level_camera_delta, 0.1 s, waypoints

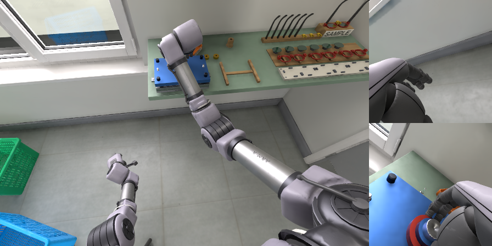R -15 485 570, 0 100 1, -12 -1 99, 51, tips 15 12 124, 23 78 125, 5 77 125, -11 40 59, -27 38 54. L -346 906 242, 0 100 0, 62 0 -78, 96, tips 15 12 123, 26 -105 124, 5 -106 125, -16 -106 122, -40 -102 103. Base. Camera 1384, 0 87 49, 100 0 0

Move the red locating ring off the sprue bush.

R500465501499500500486t501515498i499492499m500492498r500501498l500501498 L500500501 B500500500
